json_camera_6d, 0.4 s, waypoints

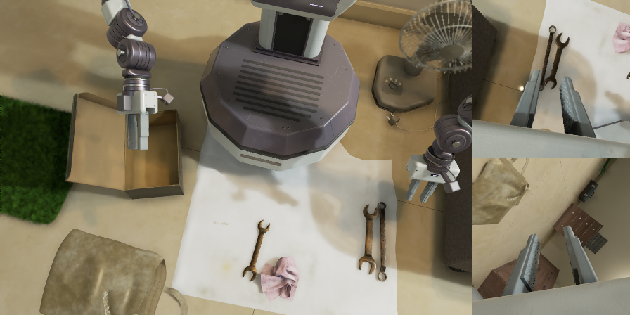R -241 -19 885, -1 100 7, 74 5 -67, 36. L 497 117 1006, -8 77 63, -99 -15 6, 28. Camera 1233, 0 -39 -92
{"right": {"position": [-0.241, -0.019, 0.885], "rotation": [0.671, -0.051, 0.739, 0.741, 0.055, -0.669], "gripper": 0.036}, "left": {"position": [0.497, 0.117, 1.006], "rotation": [-0.136, 0.622, -0.771, -0.988, -0.146, 0.057], "gripper": 0.028}}

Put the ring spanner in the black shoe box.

{"right": {"position": [-0.242, 0.018, 0.972], "rotation": [0.671, -0.051, 0.740, 0.741, 0.055, -0.669], "gripper": 0.036}, "left": {"position": [0.497, 0.154, 1.092], "rotation": [-0.136, 0.622, -0.771, -0.988, -0.146, 0.057], "gripper": 0.028}}
